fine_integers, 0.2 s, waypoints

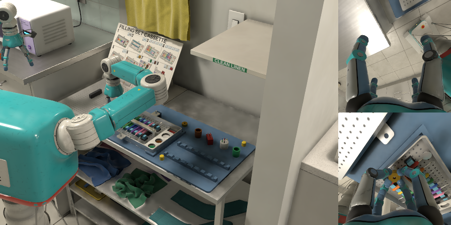R 496 -160 808, 0 0 -100, -33 -94 0, 19, tips 0 -17 122, 16 0 123, 0 16 123, -17 0 123. L 410 249 1009, 0 0 -100, 0 -100 0, 126, tips 0 73 123, 73 0 123, 0 -73 123, -73 0 123. Base. Camera -861 -922 1789, 78 29 -55, 35 -94 0
49627,-15960,80778,30942,-5217,-67,1908,0,-1657,12223,1590,0,12266,0,1591,12265,-1656,0,12274,41001,24907,100900,-31401,-19,2,12610,0,7272,12312,7280,0,12308,0,-7277,12309,-7279,0,12309,0,0,0

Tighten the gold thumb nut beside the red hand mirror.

49615,-15912,80943,28678,-12812,-50,513,0,-745,11794,65,0,11520,0,52,11432,-21,0,11434,41032,24861,101051,-31420,1,14,12610,0,7273,12312,7280,0,12308,0,-7277,12309,-7280,0,12308,-8,-2,-7
